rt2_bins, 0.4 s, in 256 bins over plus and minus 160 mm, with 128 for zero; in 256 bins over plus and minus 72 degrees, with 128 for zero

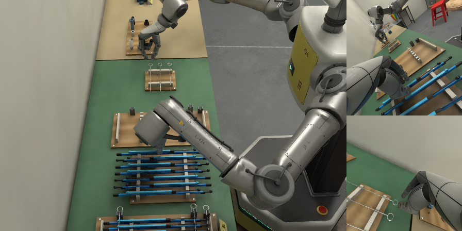R 667 -229 50, 2 21 -98, 100 -7 0, 4, tips 16 36 134, 17 65 136, 7 47 80, -11 43 72. L 633 261 45, 0 0 -100, 4 100 0, 13, tips 16 -36 134, 26 -65 135, 7 -65 135, -11 -43 71. Base. Camera 622 1062 1002, -3 -70 -71, -100 4 0

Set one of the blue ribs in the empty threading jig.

0 128 128 128 128 128 128 246 128 128 128 128 128 128 128 128 128 128 128 128 128 128 122 128 128 128 237 129 126 128 128 131 128 128 131 128 128 128 128 128 128 128
